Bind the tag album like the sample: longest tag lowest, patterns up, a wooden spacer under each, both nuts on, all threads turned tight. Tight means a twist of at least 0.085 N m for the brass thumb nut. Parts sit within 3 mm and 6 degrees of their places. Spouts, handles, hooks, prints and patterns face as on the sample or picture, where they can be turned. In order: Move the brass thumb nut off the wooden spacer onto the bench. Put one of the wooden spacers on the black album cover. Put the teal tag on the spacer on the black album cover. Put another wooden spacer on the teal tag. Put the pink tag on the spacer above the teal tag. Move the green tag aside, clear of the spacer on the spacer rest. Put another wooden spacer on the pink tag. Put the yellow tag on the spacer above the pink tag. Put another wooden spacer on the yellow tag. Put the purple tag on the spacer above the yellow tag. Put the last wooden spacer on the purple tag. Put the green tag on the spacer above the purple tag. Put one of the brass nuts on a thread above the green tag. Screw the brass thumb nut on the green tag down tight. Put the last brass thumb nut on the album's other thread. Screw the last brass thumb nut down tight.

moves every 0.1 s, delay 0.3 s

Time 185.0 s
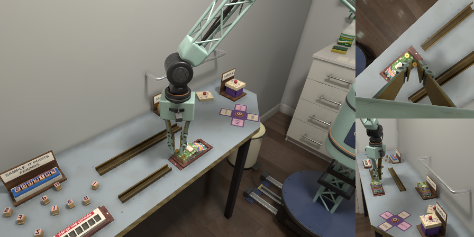C536 R500668423500600500400500495022e581498435

R500500500500458500500
R500500500500458500500
R500500500500458500500
R500500500500459500500
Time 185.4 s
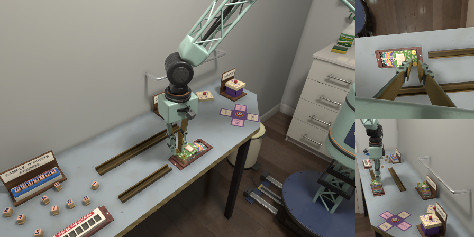C536 R500668423499600500417499445022e581498435

R500500500500462500500
R500500500500476500500
R500500500500491500500
hold
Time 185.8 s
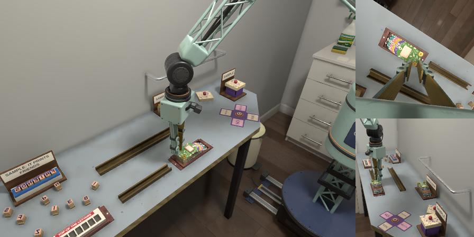C536 R500668423499600500471500404022e581498435

R500500500500500500488
hold
hold
hold
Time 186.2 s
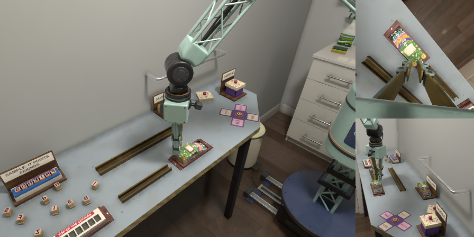C536 R500668423499600500485500401022e581498435

hold
hold
R500500500500503500500
R500500500500517500500
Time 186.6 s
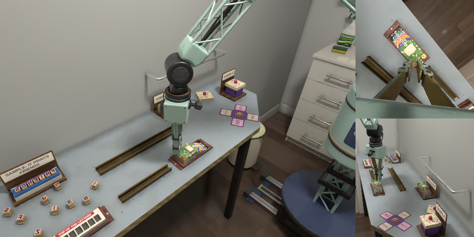C536 R500669423500600500485500401015e581498435

R500500500500533500500
R500500500500541500500
R500500500500542500500
R500500500500541500500
R500500500500542500500
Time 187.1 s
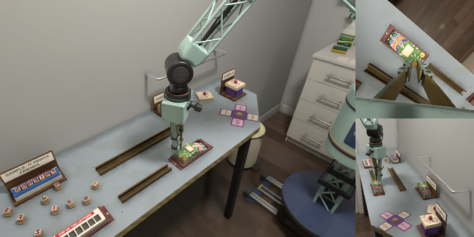C536 R500669423499600500455500411015e581498435

R500500500500542500500
R500500500500541500500
R500500500500541500500
R500500500499541500500
